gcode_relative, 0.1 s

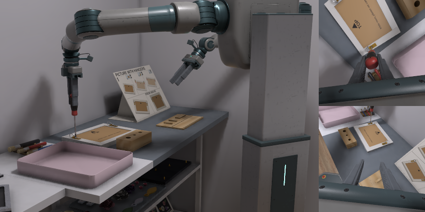R 517 135 244, -1 71 -71, 100 0 -1, 50. L 469 665 190, 0 0 -100, -99 -15 0, 33. Base. Camera -1403 1071 580, 89 -40 -21, -40 -91 0

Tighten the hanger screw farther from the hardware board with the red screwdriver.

T2 G91 G1 X0.8 Y-0.4 Z-0.1 A0.0 B0.0 C-11.9 S0.4
